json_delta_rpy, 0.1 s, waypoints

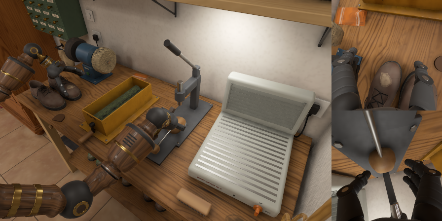R 780 -340 887, 67 16 -72, -2 98 20, 79, tips 0 -48 145, 23 49 147, 0 48 147, -23 47 146. L 686 253 926, 36 -42 -84, -93 -26 -27, 126, tips 0 76 145, 23 -74 147, 0 -74 147, -23 -74 147. Camera 236 -714 1550, 59 45 -67, 59 -81 -3

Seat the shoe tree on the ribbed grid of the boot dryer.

{"right": {"position": {"x": 4.6, "y": -0.9, "z": -11.3}, "rotation": {"roll": -0.2, "pitch": -0.2, "yaw": 0.7}, "grip": 0.65, "thumb": {"thumb_x": 0.0, "thumb_y": -2.6, "thumb_z": 0.0}, "index": {"index_x": 0.0, "index_y": -0.4, "index_z": 0.0}, "middle": {"middle_x": 0.0, "middle_y": 1.6, "middle_z": 0.0}, "ring": {"ring_x": 0.0, "ring_y": 2.0, "ring_z": 0.0}}, "left": {"position": {"x": -0.6, "y": 0.0, "z": 0.9}}}
